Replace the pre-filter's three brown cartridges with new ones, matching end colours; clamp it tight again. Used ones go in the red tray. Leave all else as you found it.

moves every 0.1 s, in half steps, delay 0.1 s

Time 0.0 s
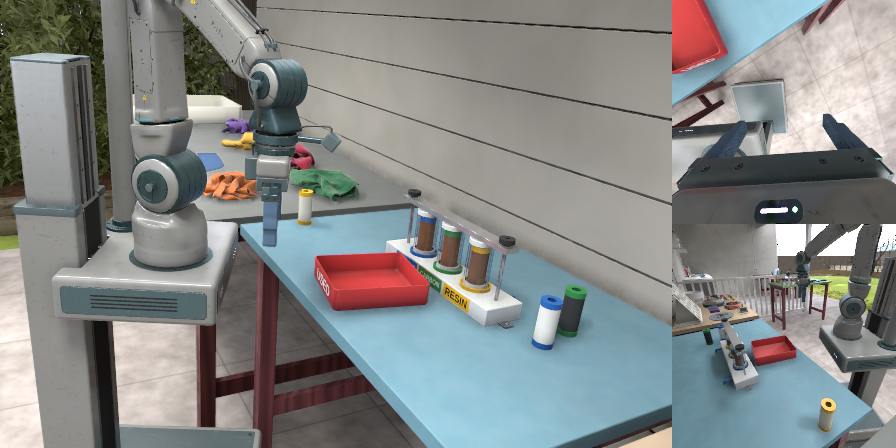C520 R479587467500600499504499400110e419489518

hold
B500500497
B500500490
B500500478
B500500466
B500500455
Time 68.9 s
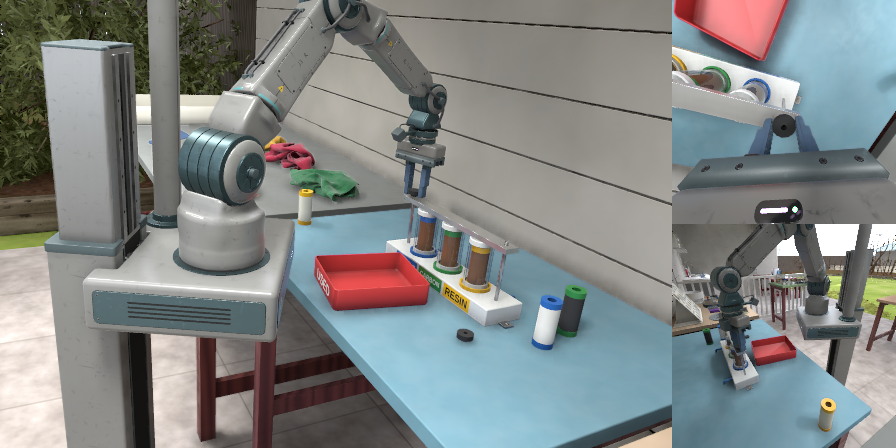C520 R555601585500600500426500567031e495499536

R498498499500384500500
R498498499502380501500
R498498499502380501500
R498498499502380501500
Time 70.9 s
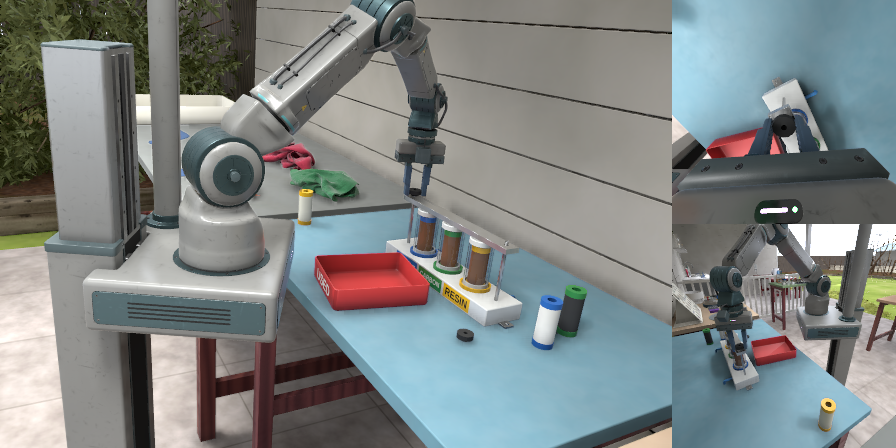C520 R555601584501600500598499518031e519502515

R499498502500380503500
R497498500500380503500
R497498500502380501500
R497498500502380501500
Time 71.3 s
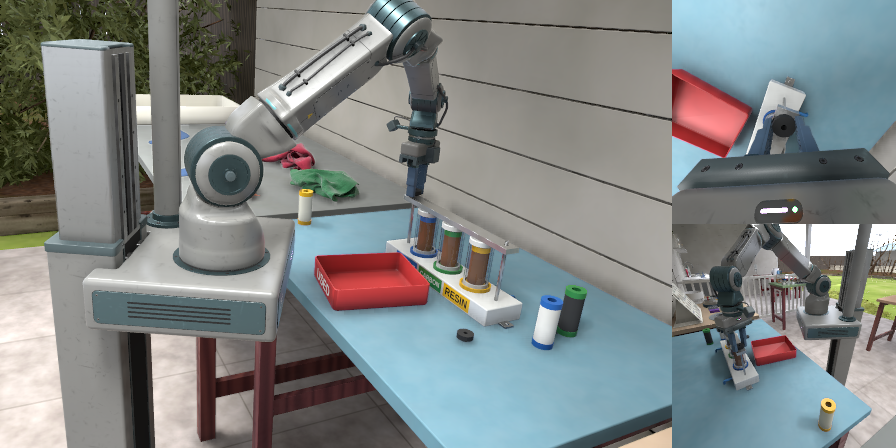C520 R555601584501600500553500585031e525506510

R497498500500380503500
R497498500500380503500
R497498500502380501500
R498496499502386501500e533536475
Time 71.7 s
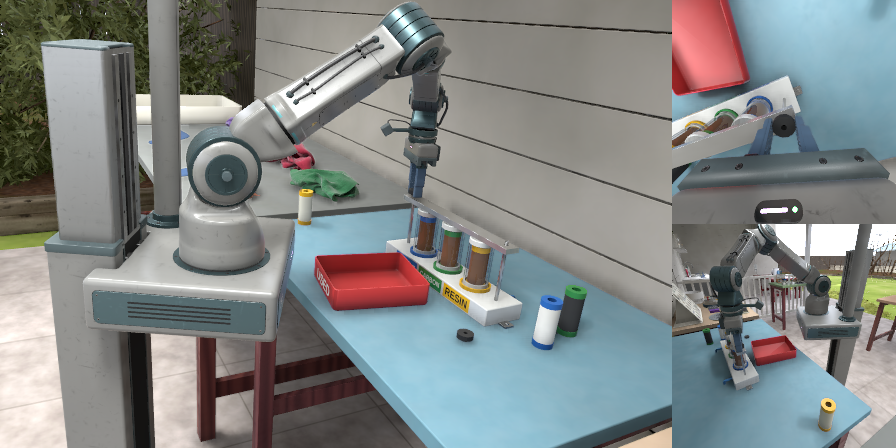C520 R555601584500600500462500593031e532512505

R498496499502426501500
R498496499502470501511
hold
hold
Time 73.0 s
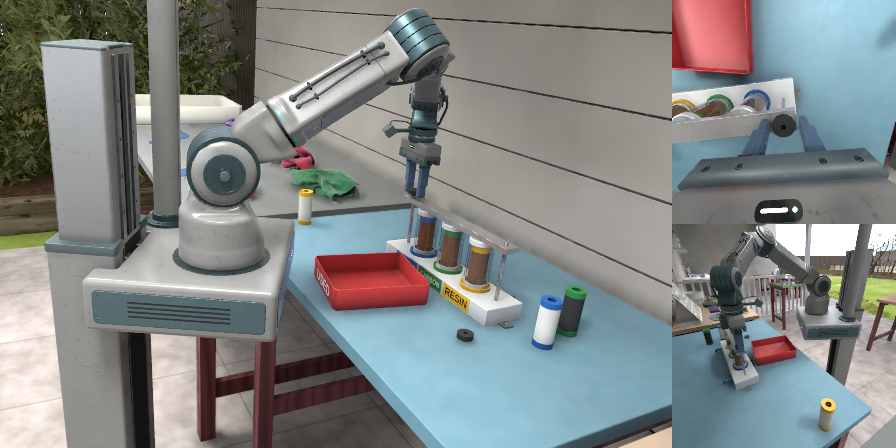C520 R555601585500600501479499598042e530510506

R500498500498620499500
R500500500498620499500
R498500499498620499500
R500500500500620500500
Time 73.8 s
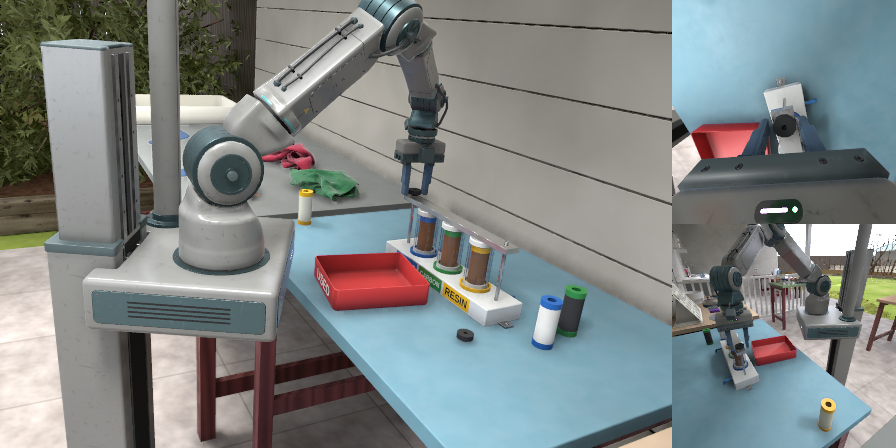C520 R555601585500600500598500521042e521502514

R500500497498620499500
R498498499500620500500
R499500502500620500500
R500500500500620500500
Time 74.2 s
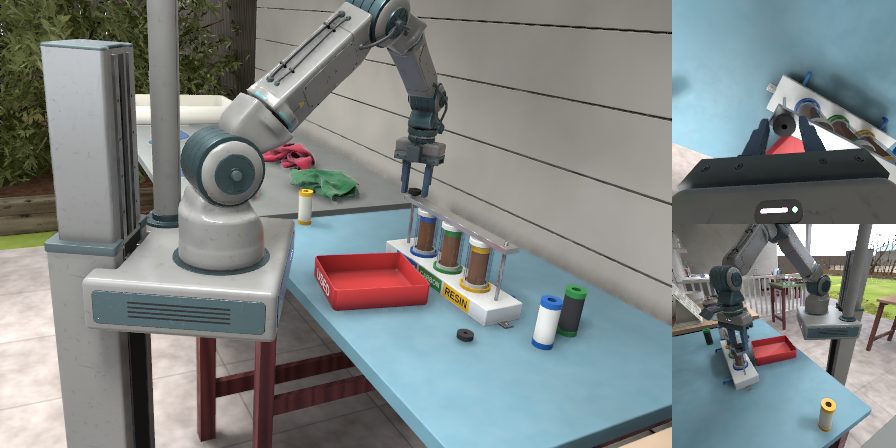C520 R555601584500600500581500441042e515500518

R500500500500620500500
R500500500499620502500
R501500498497620500500
R501500498497620500500
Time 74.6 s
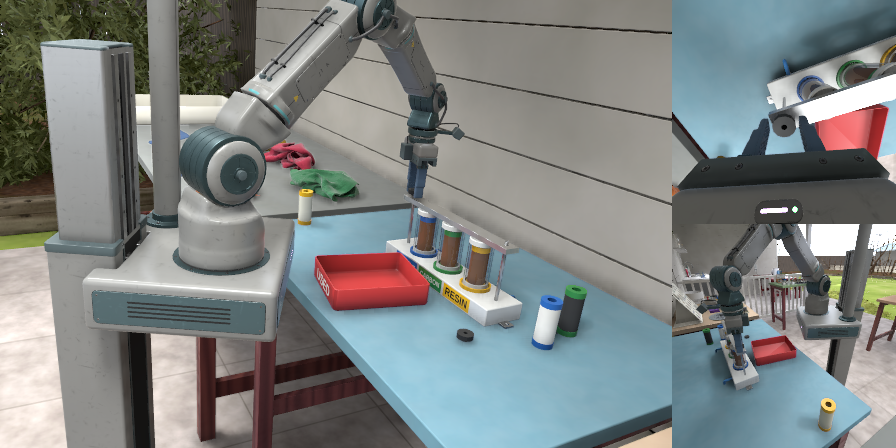C520 R555601585500600501511501401042e510498523

R500498500498620499500
R500500500500620500500
R500500500500620500500
R498500499498620499500
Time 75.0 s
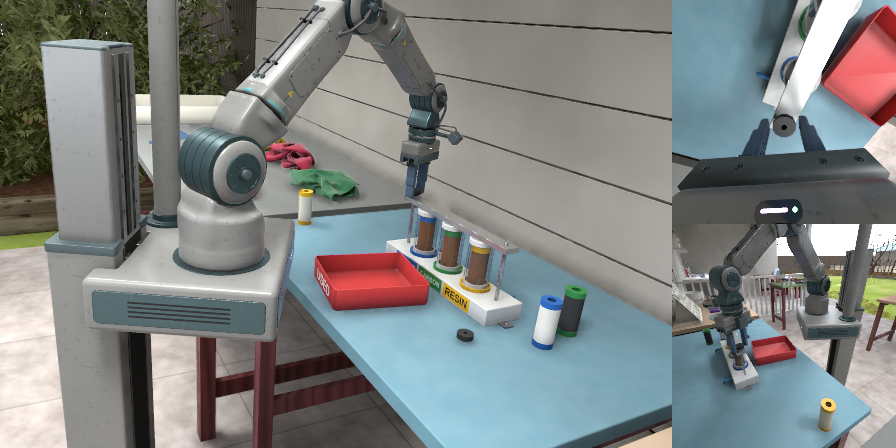C520 R555601585500600500433500426042e504497528

R498500499498620499500
R498500499498620499500e478502521
R501500498500620500500
R501500498500620500500
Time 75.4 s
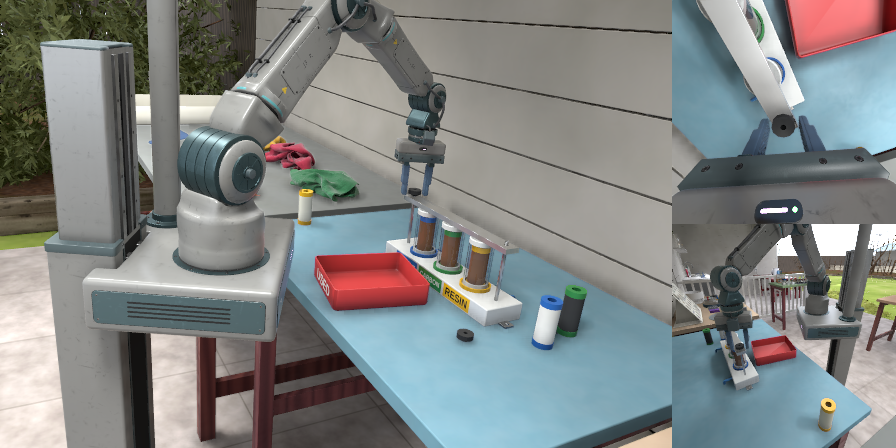C520 R555601584500600500400500500042e499498533

R500500500499614502500e465510534
R500500500497574500500
R500500503498530499500
hold
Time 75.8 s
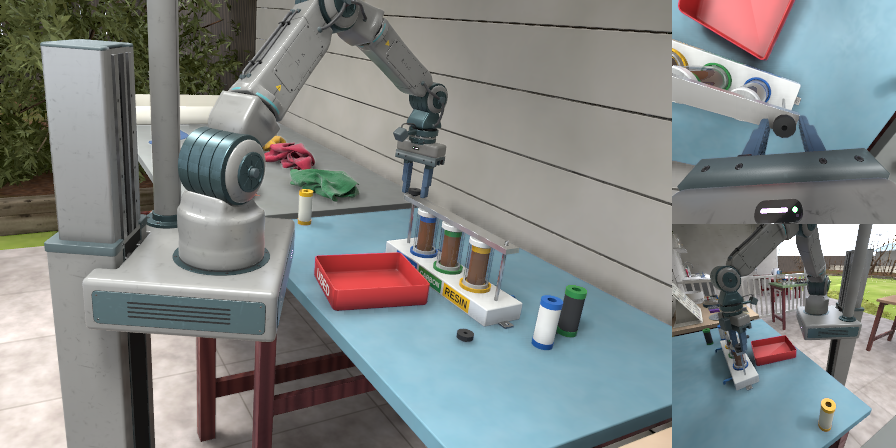C520 R555601585500600500425500567042e494499538

R501500498500500500486
hold
hold
R500500500500498500495
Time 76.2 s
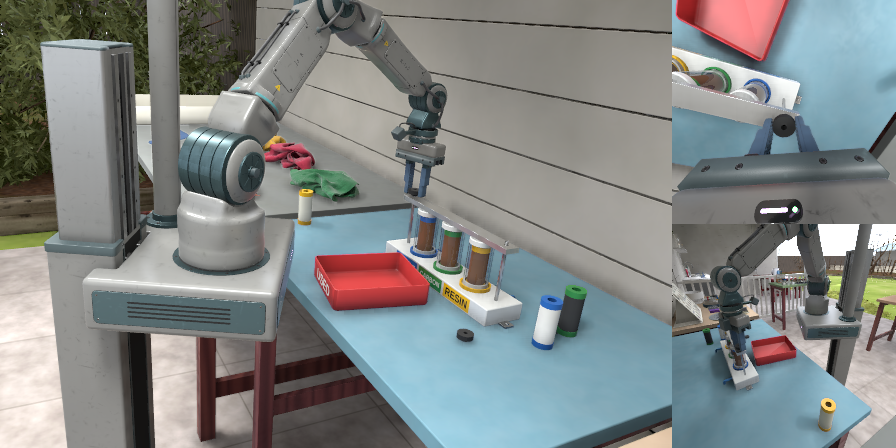C520 R555601585500600500427500568031e493499539

R500500500500492500500
R500500500502454501500
R498500499502410501500
R498500499502384501500
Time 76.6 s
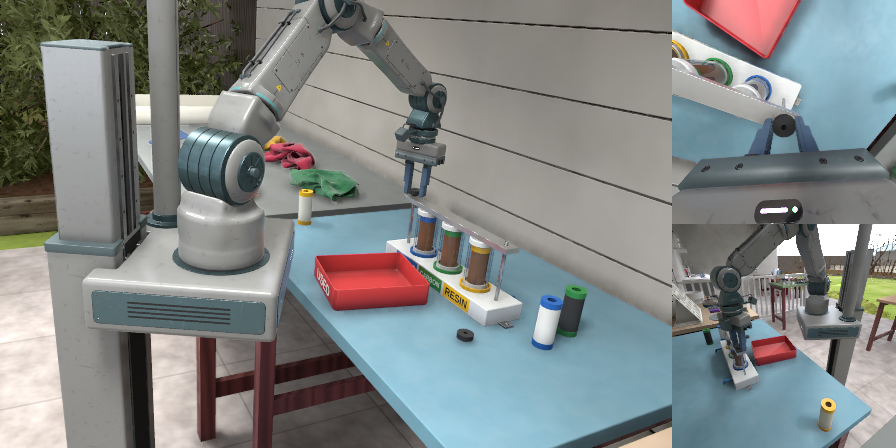C520 R555601585500600500415500552031e494499538

R498500499502380501500
R498500499502380501500
R498500499502380501500
R498500499502380501500
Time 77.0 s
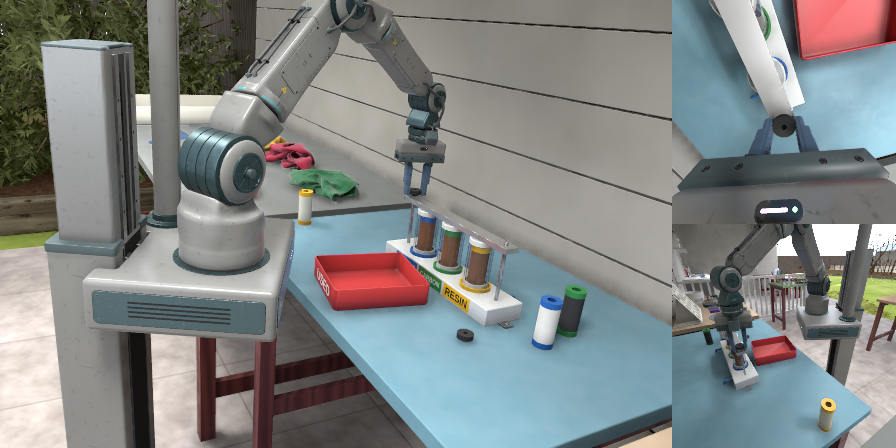C520 R555601585501600500404500472031e499498533

R500500500502380501500
R500500500502380501500
R500500500502380501500
R500498500500380503500
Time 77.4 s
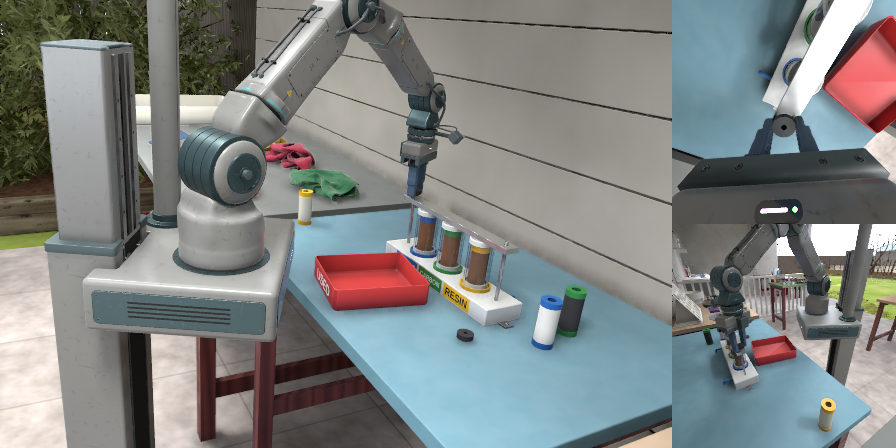C520 R555601585501600500457500410031e504497528

R500498500500380503500
R500498500502380501500
R500498500502380501500
R500498500502380501500
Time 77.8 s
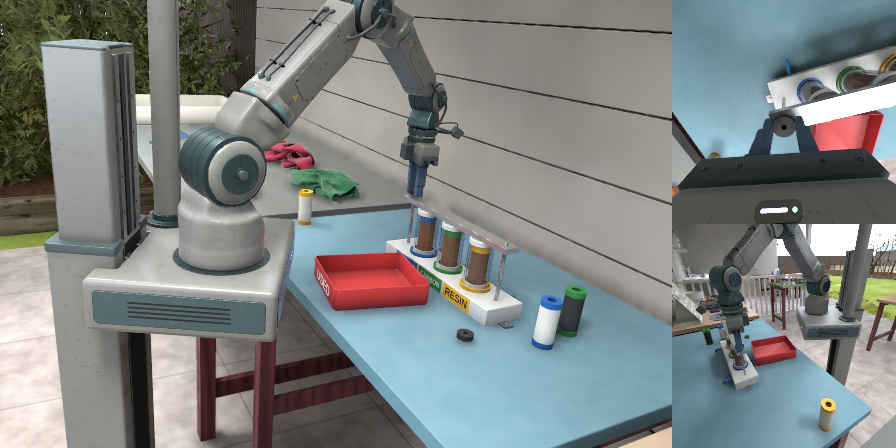C520 R555601584500600500538500408031e509498523

R500498500502380501500
R500498500502380501500
R500498500502380501500
R500498500502380501500
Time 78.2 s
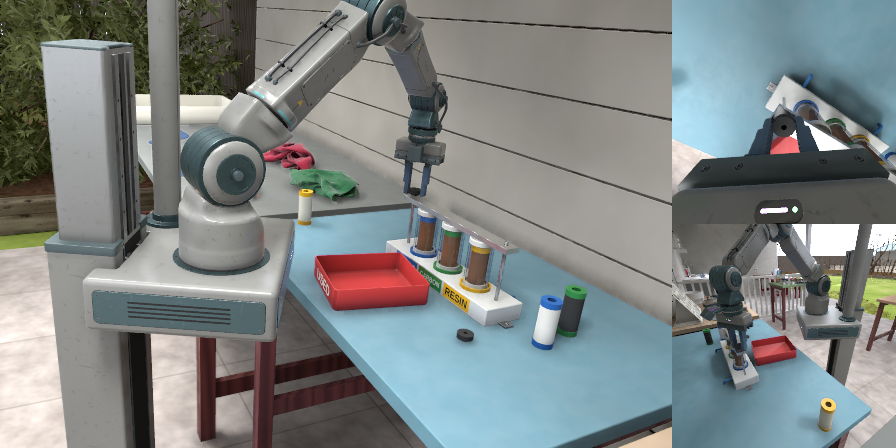C520 R555600585500600500594500466031e515500519

R500500500502380501500
R498500499502380501500
R498500499502380501500
R500500500503380500500
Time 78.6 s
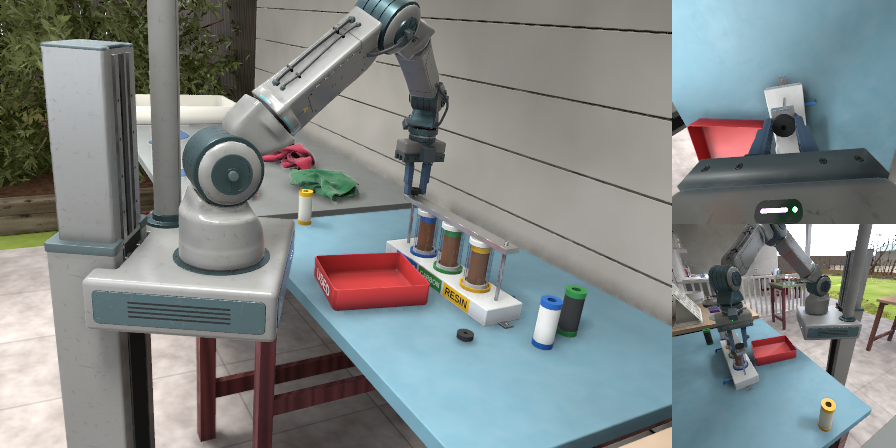C520 R555600584500600500588500547031e520502514

R500500500500380500500
R498500499500380500500
R499498502502380501500e531526476
R500498500502380501500
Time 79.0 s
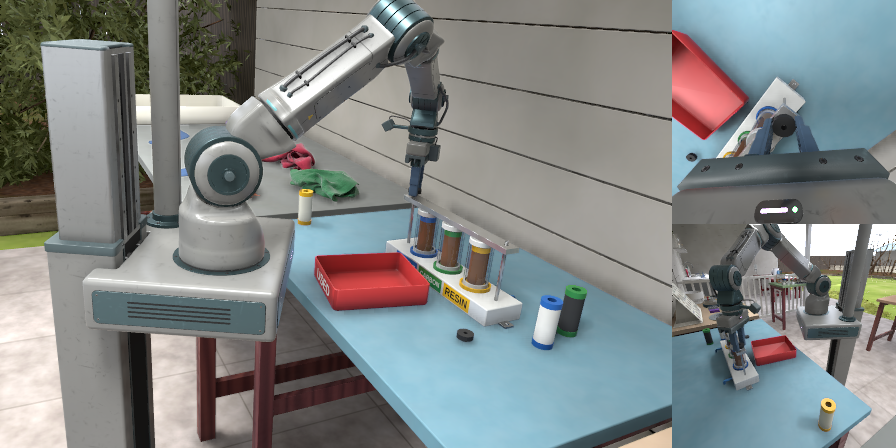C520 R555600584500600500524500597031e526506510

R498498499502380501500
R499496502503380500500
R500498500500386500500
R500498500500426500500
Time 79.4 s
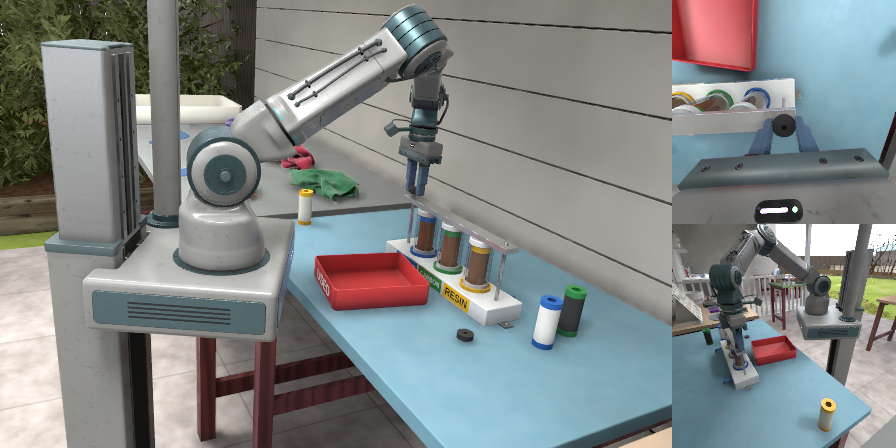C520 R555600585500600500444500583031e531511505

R500500500500470500500
hold
R498500499
hold
R500494500
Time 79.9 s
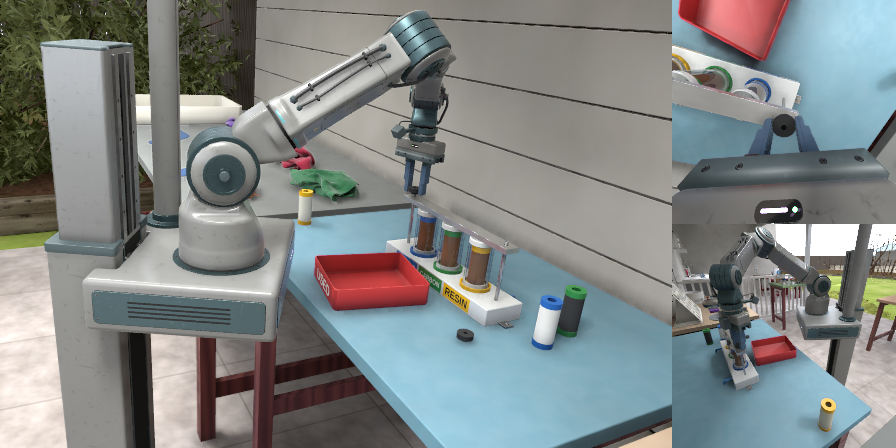C520 R555600585500600500427500568031e533513504

R500484500500504500500
R498472499500512500500
R497464500500526500500
R490468503500536500500
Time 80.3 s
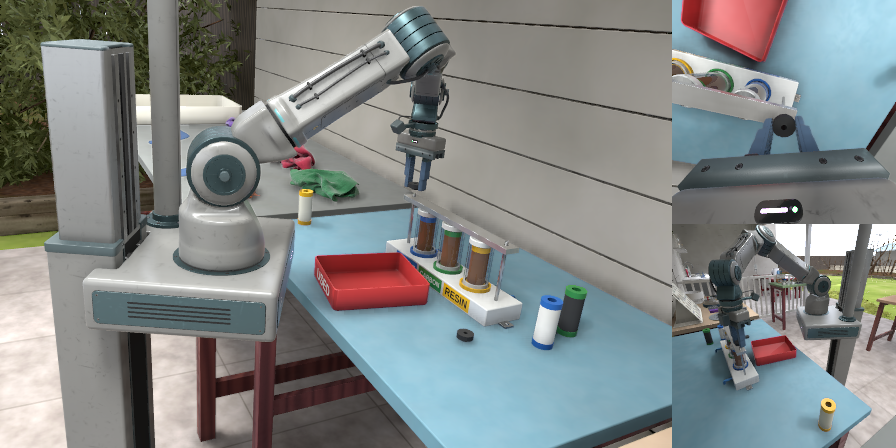C520 R555596584500600500431500572031e532511504

R478480508500538500500
R468494511500538500500
R464506513500538500500e487490513
R466514511500540500500
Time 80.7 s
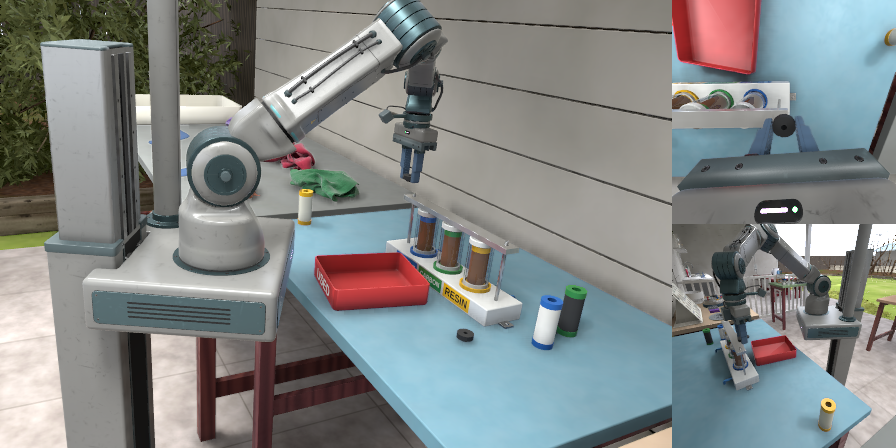C520 R550593586500600500452500588031e528507505

R466518511500538500500
R466518511499538502500
R467520512500538500500
R470520512500538500500
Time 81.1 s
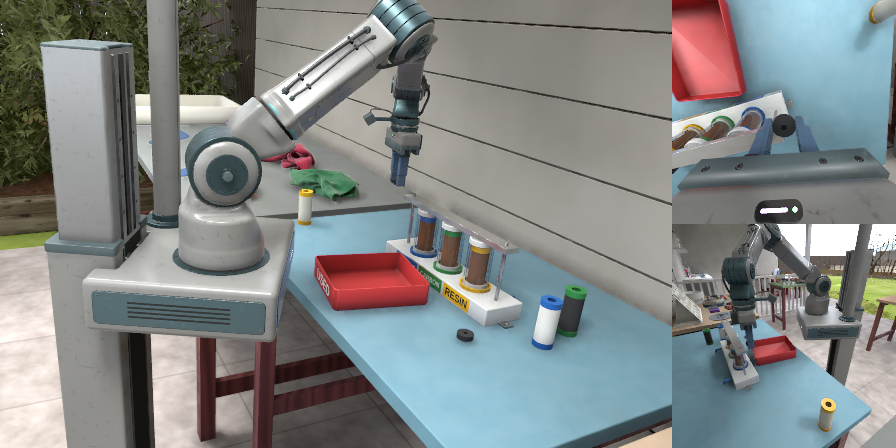C520 R543596589500600500478500597031e526505508

R470522509500538500500
R471522510500540500500
R473526509500540500500
R474528510500538500500
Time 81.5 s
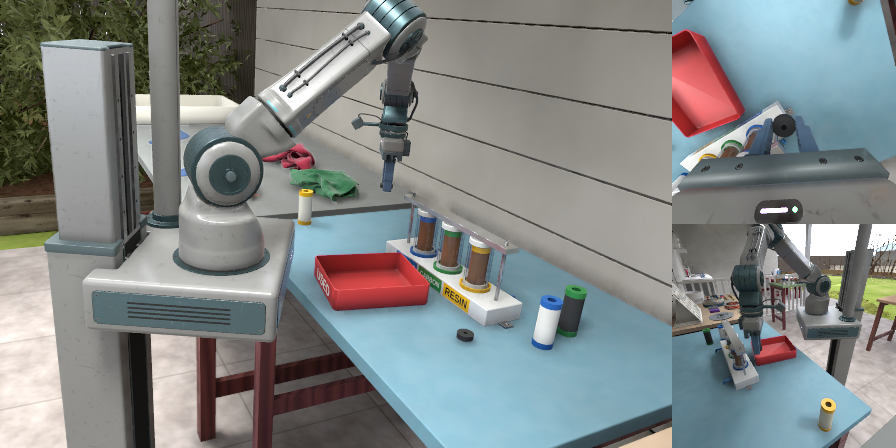C520 R537601591500600500505500600031e523504512

R475530509500538500500
R479532507500538500500
R481534505500538500500
R483534505500538500500
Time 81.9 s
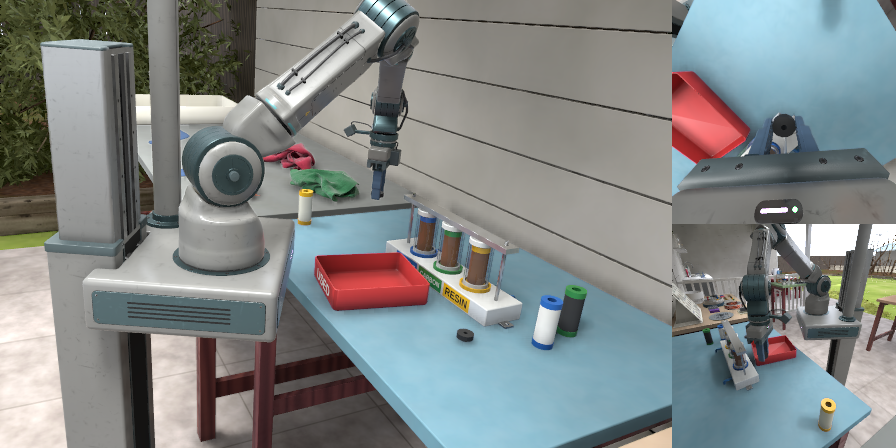C520 R532608593500600501535500594031e520504518

R485536506500538500500
R486538504500538500500
R488538503498540499500
R489538504500540500500
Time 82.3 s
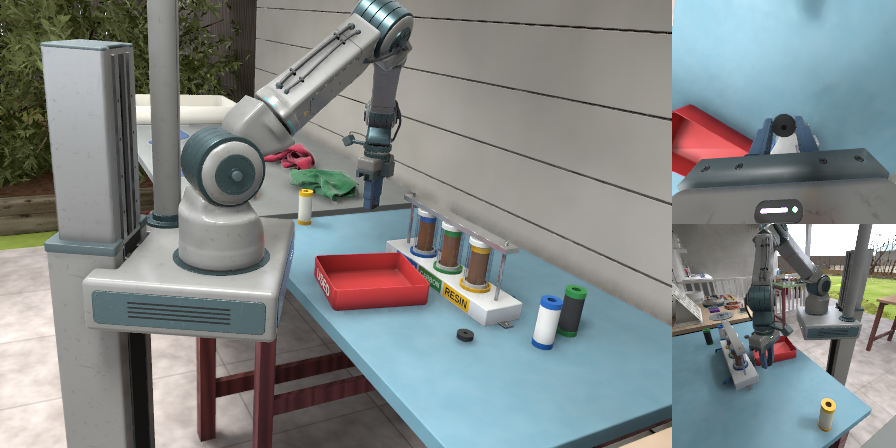C520 R530615594500600501556500583031e519506522

R492536504500538500500
R493542502500532500500
R492552504500520500500
R492566501
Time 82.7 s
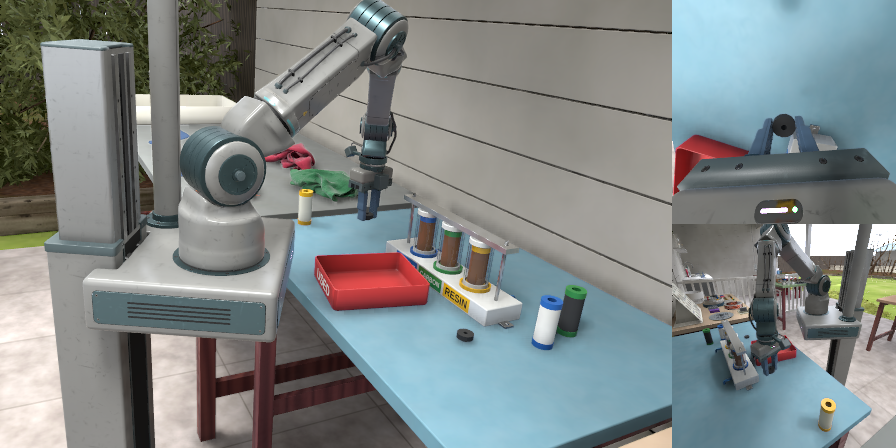C520 R528623594500600500574500567031e517508527

R494578501500502500500
R497574500
R499556502
R500534500
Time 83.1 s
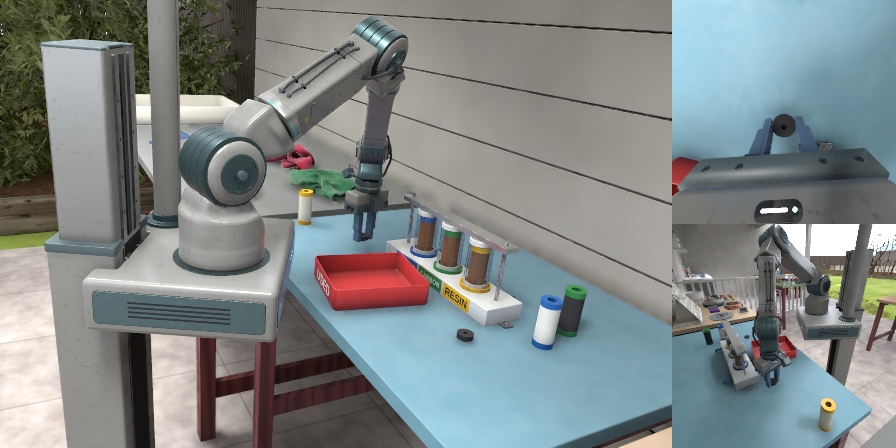C520 R527638595500600500576500565031e519516533

R500522500
R500514500
R500508500
hold
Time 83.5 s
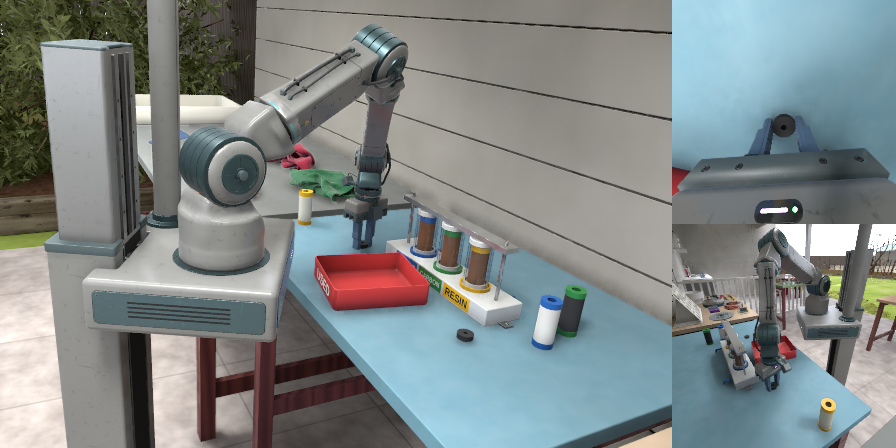C520 R527642595500600500576500565031e520519535

hold
R500500500
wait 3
R500500500500500500514
hold
hold
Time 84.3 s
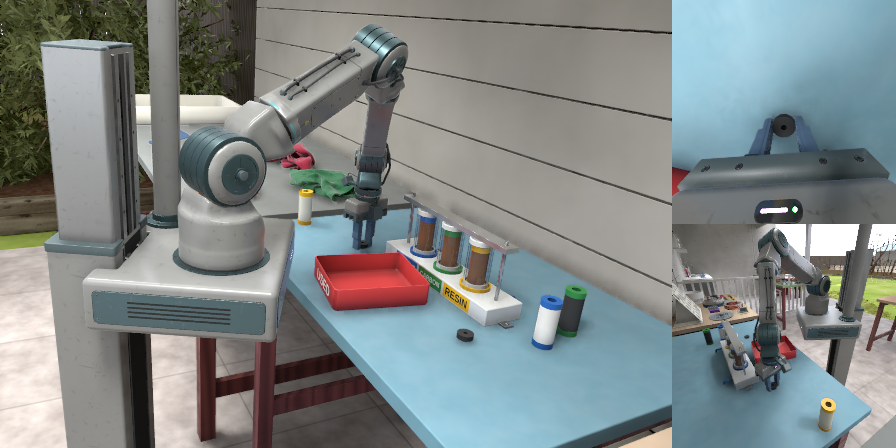C520 R527642595500600500576500565040e519519535

hold
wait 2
R500488500
R501472498
R500444497500504500500
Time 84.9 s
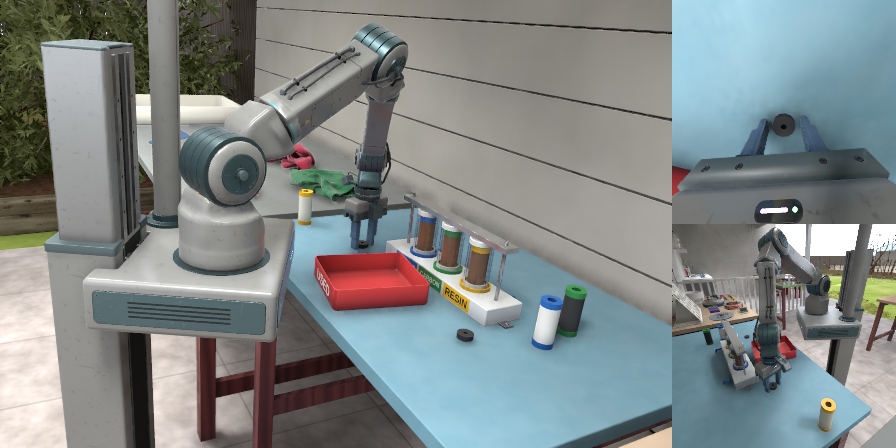C520 R527641595500600500576500565045e519519535

R501420496500506500508
R506398492500506500500
R514390486500508500500
R522388479500508500500
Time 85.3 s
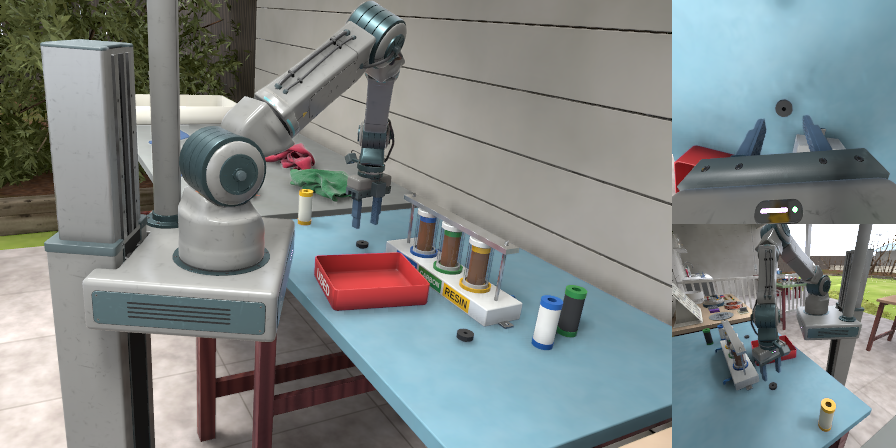C520 R528624594500600501578500563053e517510529

R528392471499508502500
R540400460499508502500
R549408452500508500500
R557422441500508500500
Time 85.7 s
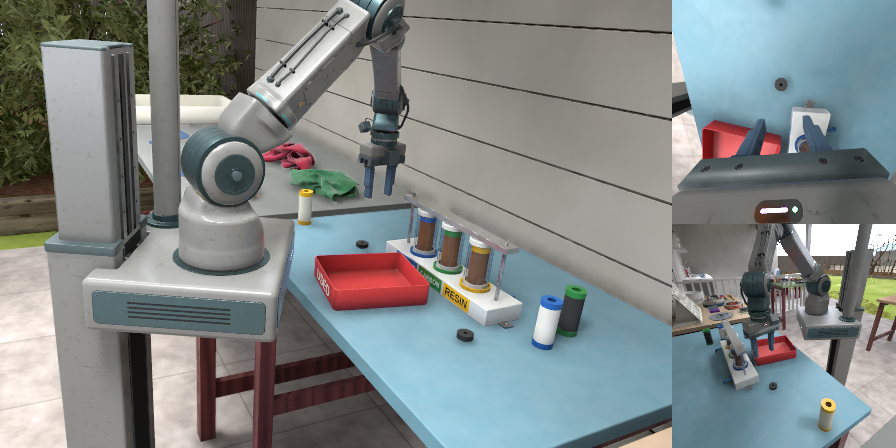C520 R534603587500600500582500558053e514498517

R564434433500508500500
R573450428499508502500
R577462423499508502500
R579474420500510500500
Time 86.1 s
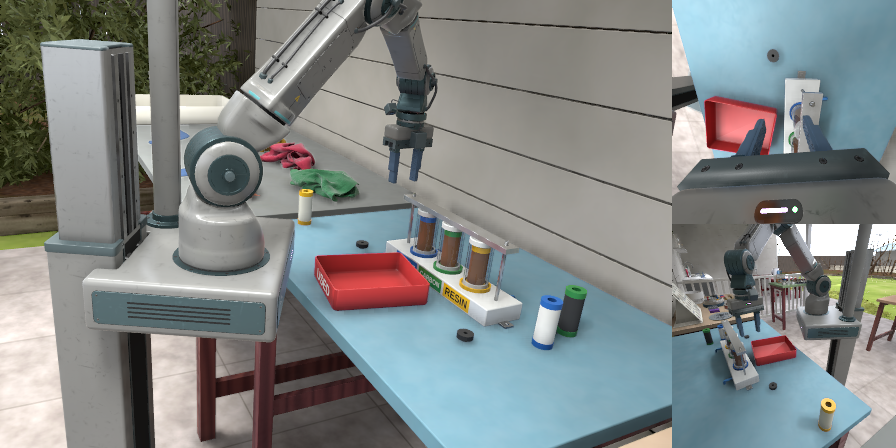C520 R548590574500600500585500553053e512491505

R580484418500510500500
R583494418500508500500
R581504421500508500500
R568514431498506499500
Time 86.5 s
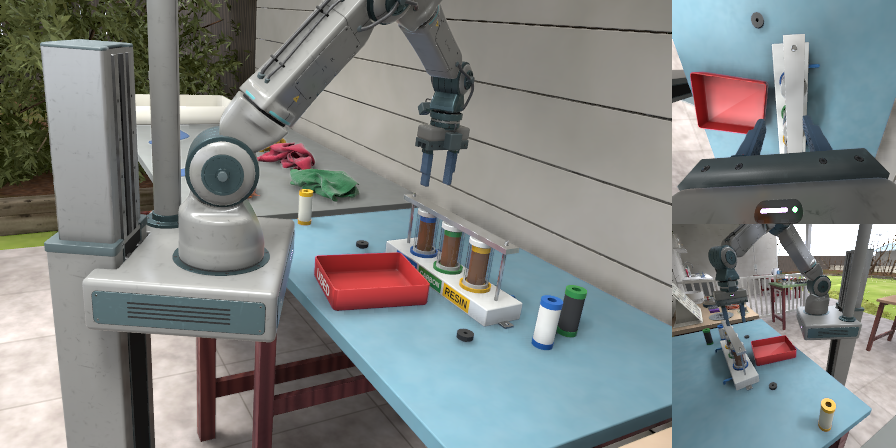C520 R564587557500600501588500548053e515490495

R551520446498506499500
R529524470
R513526487500502500500
R501518498
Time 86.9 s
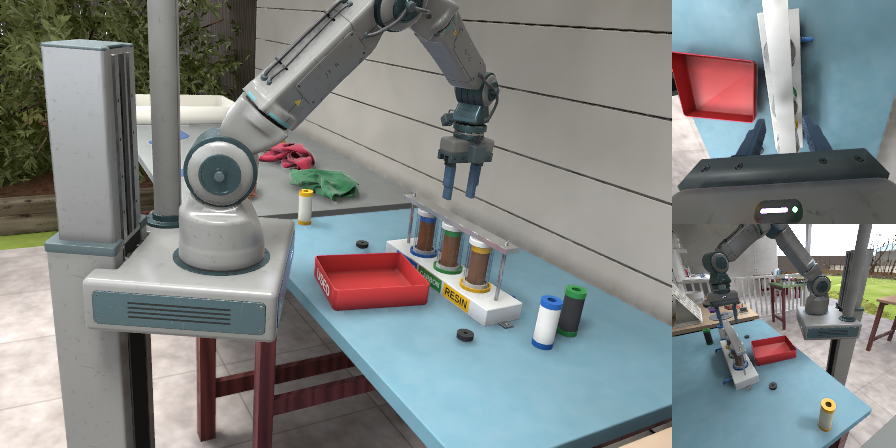C520 R573592548500600500589500545053e520493491

hold
hold
hold
R500512500
R499526502
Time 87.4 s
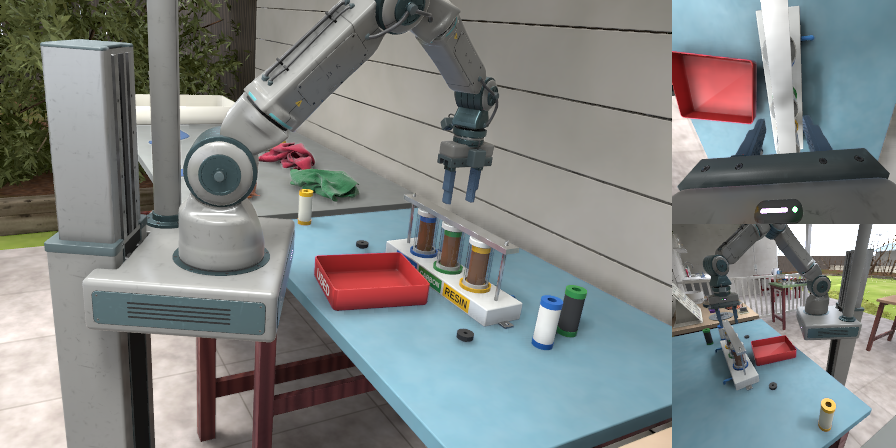C520 R573593548500600500589500545053e520493491

R499542502
R499548502
R500544500
R500532500
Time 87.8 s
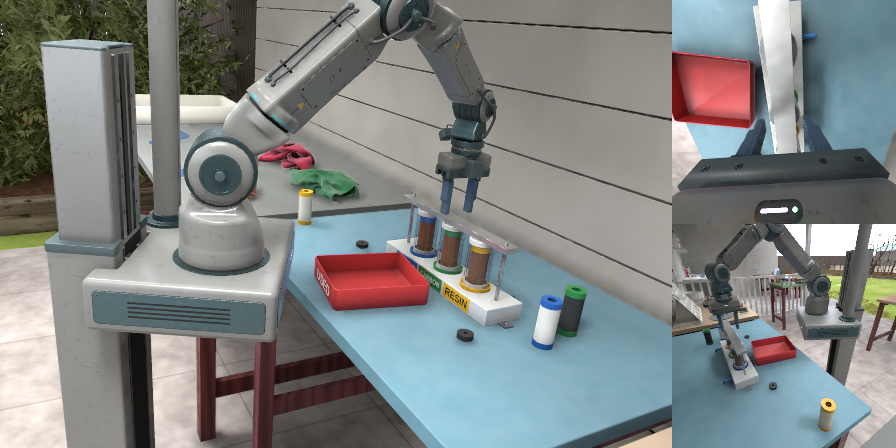C520 R573600548500600500589500545053e522496492

R500518500
hold
hold
R500498500500500500472
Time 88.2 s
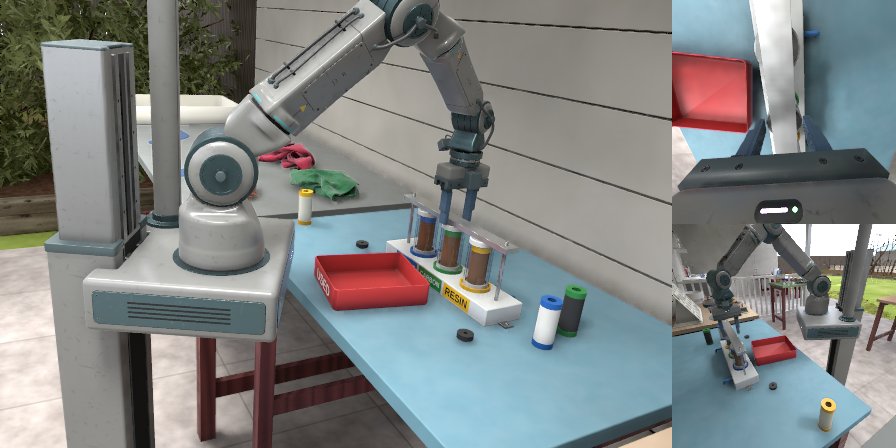C520 R573605548500600500589500545053e524498493

hold
hold
hold
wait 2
R500490500
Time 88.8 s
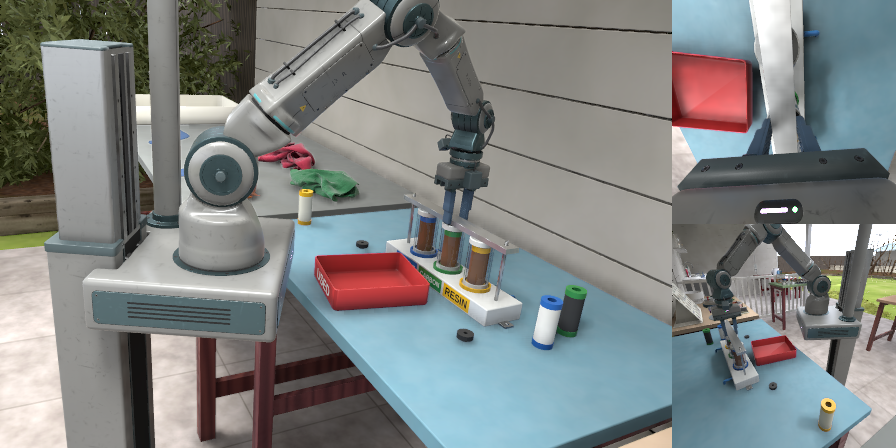C520 R573604548500600500590500545034e524498493

R500478500
R500464500
R500460500
R510460503
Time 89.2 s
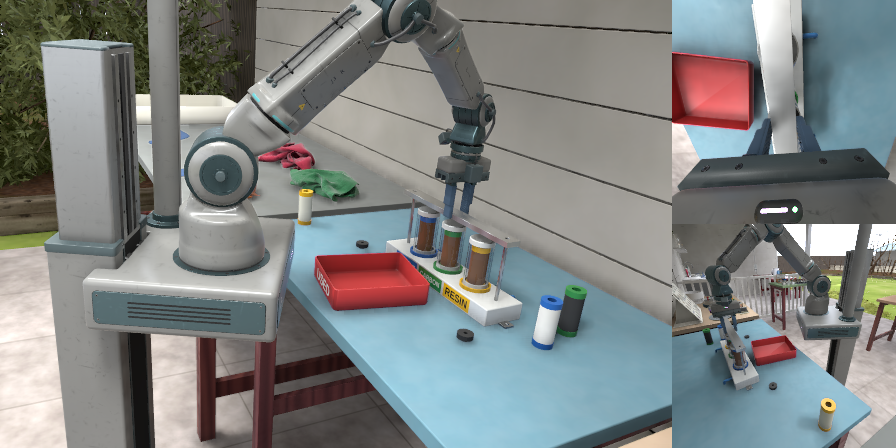C520 R573600548500600500589500545034e523496492

R527468508
R551488520
R573510530
R588530537
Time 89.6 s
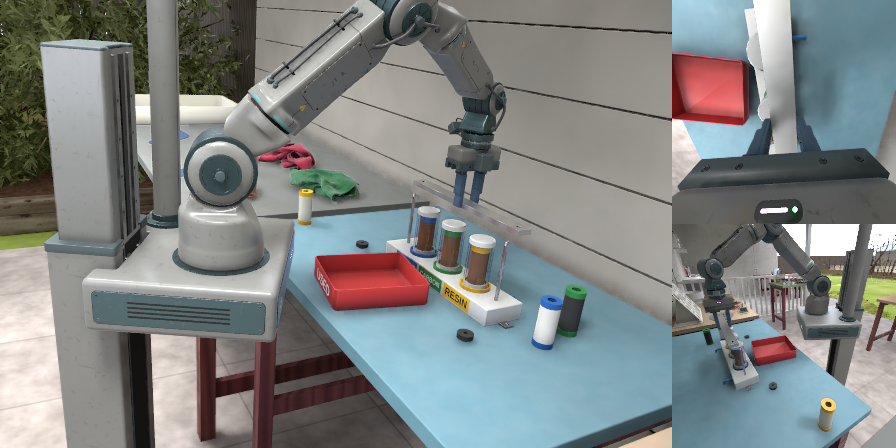C520 R580596551500600500590500545034e524497493

R593540538
R587552536
R581564534
R570578528501498498500
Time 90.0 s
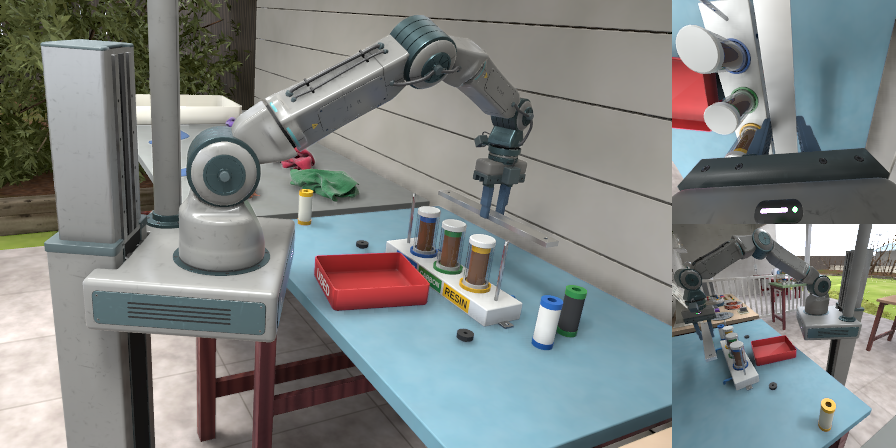C520 R598605558499600500590501545034e535514501

R558590523
R543598519
R530602514
R518596509
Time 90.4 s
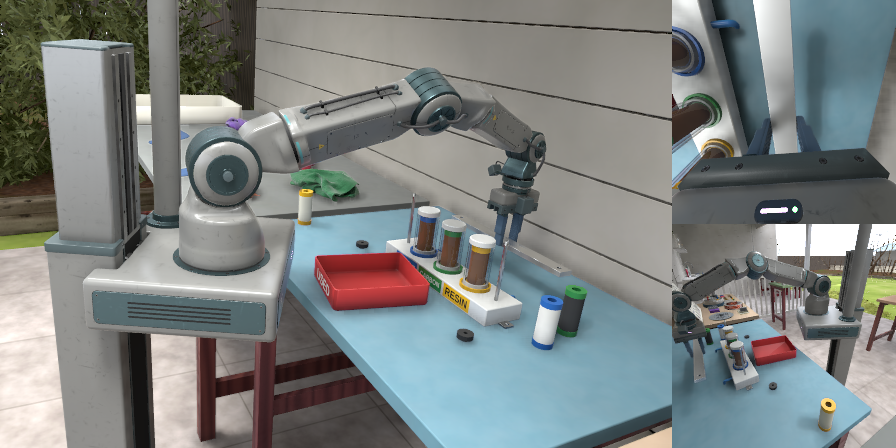C520 R609623562499600500589501545034e542536510

R510584503
R504562501
R500542500
R500524500
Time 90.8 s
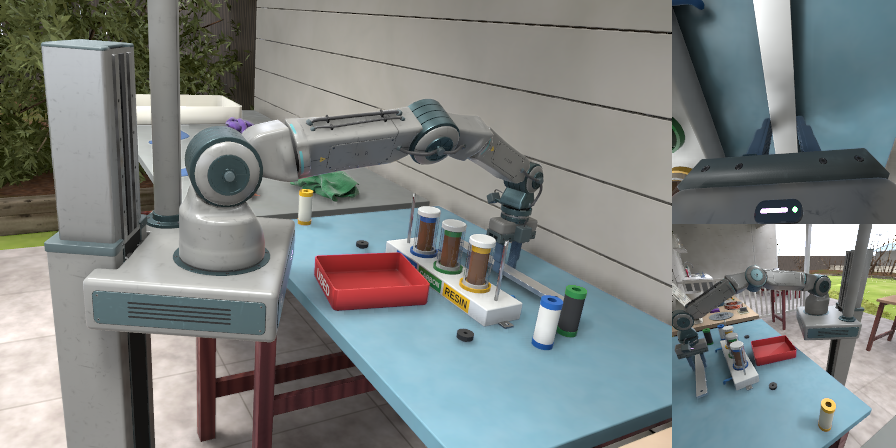C520 R611639563500600500589500545034e544550514

R500516500
hold
hold
R498504499500500500517
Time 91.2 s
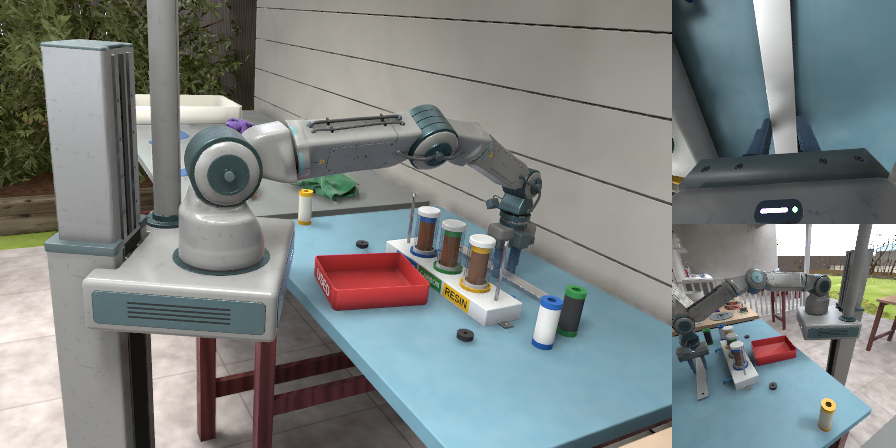C520 R611642563500600500589500545034e544553514

hold
hold
hold
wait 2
R500490500
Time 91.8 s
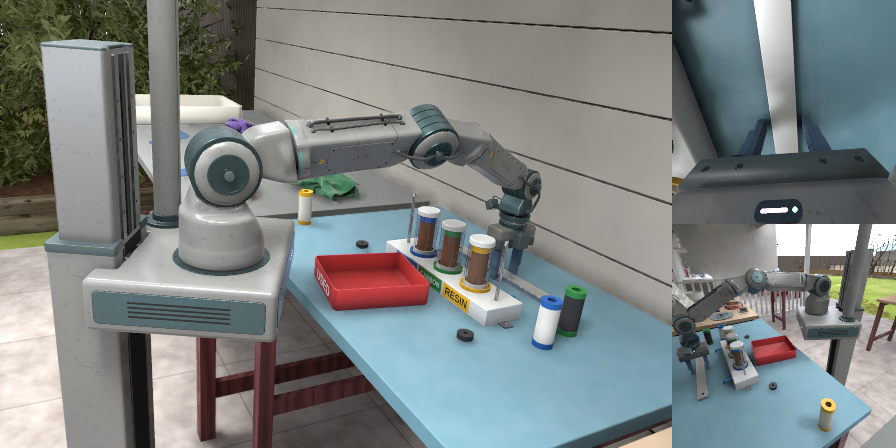C520 R611642563500600500589500546051e544552514

R500474500
R499446502
R497422500500500500521
R492402501
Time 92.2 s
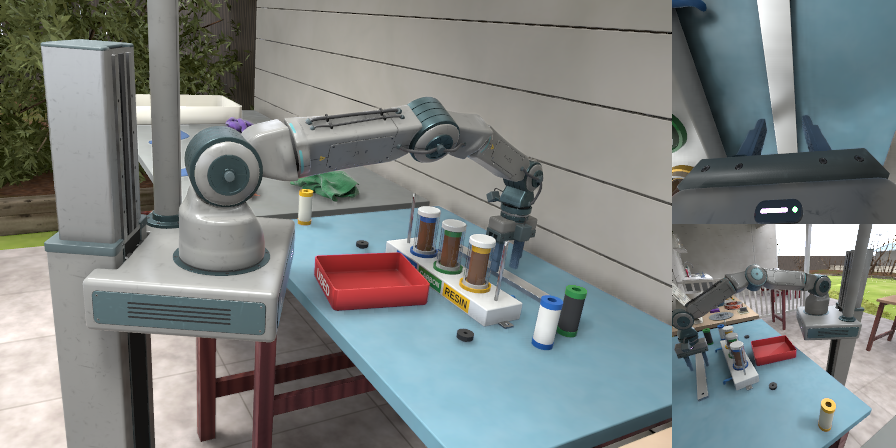C520 R610633563500600500589500545066e544546513

R482394501e488424480
R469394504
R458398505
R441406507
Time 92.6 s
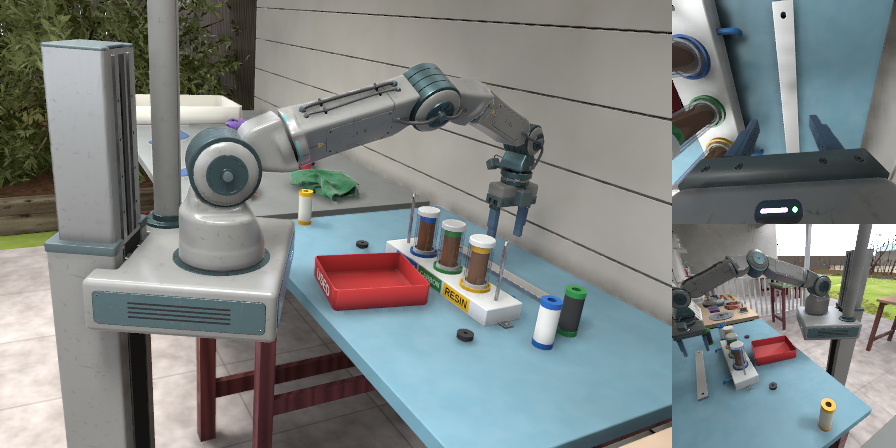C520 R606614564500600500589500545072e542534510

R427416508
R413434510500502500500
R403452510
R395470513
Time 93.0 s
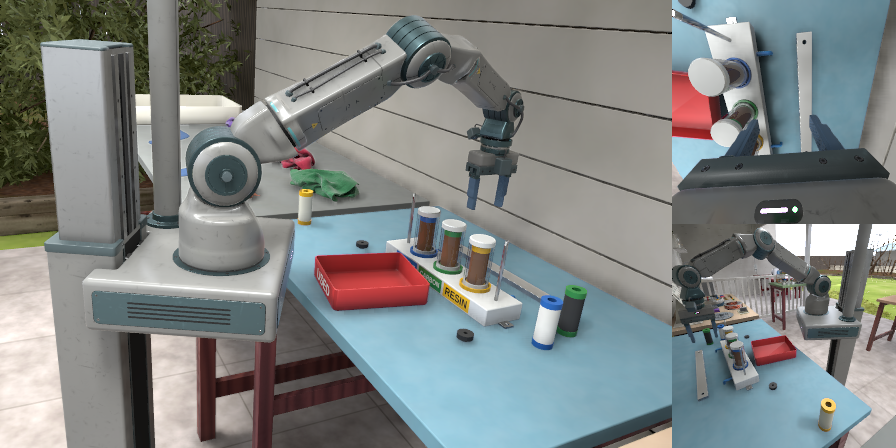C520 R591599566501600500589499545072e534515506

R393482512
R395500513
R406518509
R433542508
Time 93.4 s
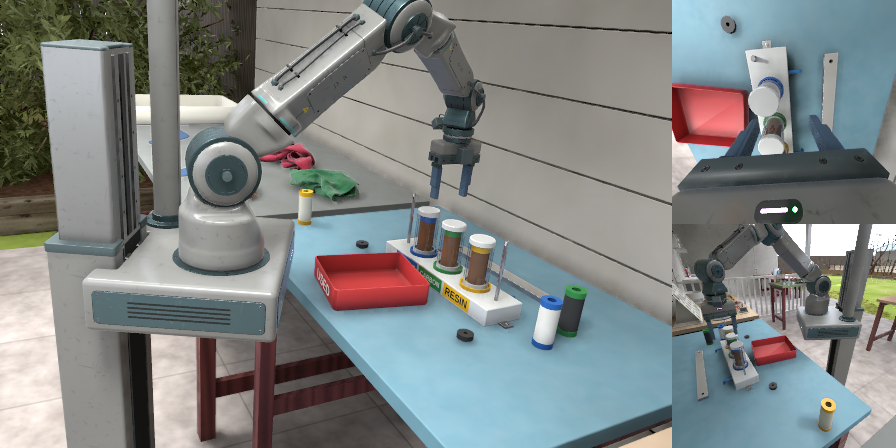C520 R570597568501600501589499545072e524501504

R463558504
R486564502
R497558500
R500544500
